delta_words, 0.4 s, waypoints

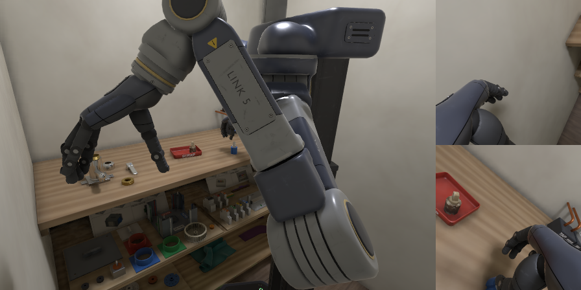R 59 379 1225, -1 100 1, -56 -1 83, 34, tips 15 22 124, 24 71 125, 6 72 125, -10 40 66, -21 39 60. L -140 153 332, 0 100 0, 99 0 12, 96, tips 15 12 123, 21 -106 124, 4 -106 125, -13 -107 122, -28 -104 102. Base. Camera 480, 0 33 94, 100 -1 0

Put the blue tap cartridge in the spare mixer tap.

R right 13 down 2 away 2 cw 35 tipright 1 open 1t500500500i500499500m500501500r500500500l500500500 L right 0 B500500500
